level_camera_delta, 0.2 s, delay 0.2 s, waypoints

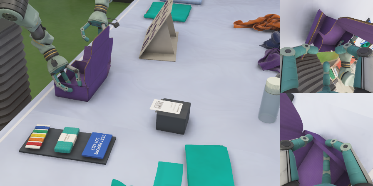R -267 806 1378, 53 73 -42, -76 63 14, 32, tips 0 -47 145, 9 -1 145, -13 8 145. L -198 712 1648, -17 78 -60, 72 -32 -61, 46, tips 0 31 133, 26 -15 133, -27 -16 132. Base. Camera 1656, 1 51 86, 100 -3 0

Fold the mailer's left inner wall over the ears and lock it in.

R501507498501499503485t500507500i486498493m504501499 L503499509501500500500t500500500i500500500m500500500 B500500500
